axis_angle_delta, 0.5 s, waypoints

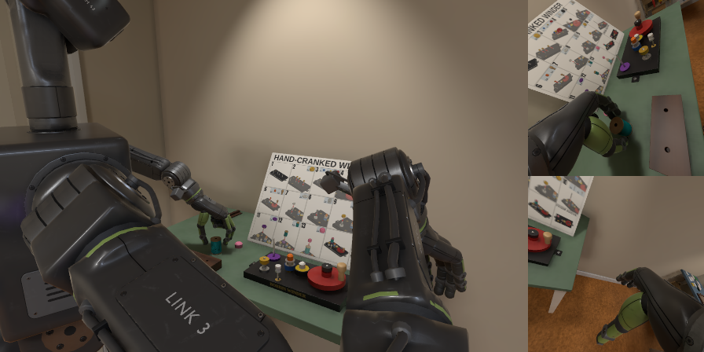R 433 -331 968, -1 0 -100, 100 1 -1, 96, tips 15 -12 123, 21 106 124, 4 106 125, -13 107 122, -28 104 102. L 381 262 840, -1 -1 -100, -88 48 0, 42, tips 15 -18 124, 24 -75 125, 6 -75 125, -10 -40 66, -21 -39 60. Base. Camera 17 -589 1264, 52 82 -24, 85 -53 -1

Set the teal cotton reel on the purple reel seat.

right position: 0.0 0.0 0.0; rotation: 0.24 -0.91 0.33 0.5; thumb: 0.0 0.0 0.0; index: 0.0 0.0 0.0; ring: 0.0 0.0 0.0; little: 0.0 0.0 0.0
left position: 0.0 0.0 0.0; rotation: 0.18 -0.98 0.07 0.2; gripper: 3.2; thumb: 0.0 -0.5 0.0; index: 0.0 0.5 0.0; middle: 0.0 0.6 0.0; ring: 0.0 0.0 0.0; little: -0.1 0.0 0.0
base: 0.0 0.0 0.0
